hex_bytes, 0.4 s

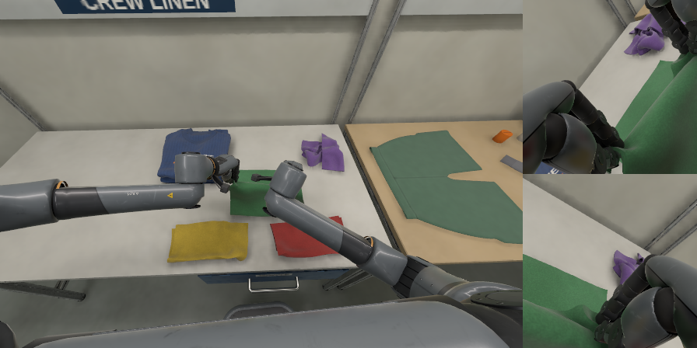R 86 569 406, 2 100 9, 31 -9 95, 0, tips 18 36 123, 24 51 125, 6 53 126, -13 48 121. L -99 549 404, 4 100 8, -46 9 -88, 0, tips 12 -40 123, 24 -51 125, 6 -56 127, -13 -48 122. Base. Head -5 52. Camera 1536, 0 79 61, 100 0 0

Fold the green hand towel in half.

84A9278D28567F687BFFF80080080080080080080080080080080080075B6B08D57D1802829FFF800800800800800800800800800800800800800800800800800
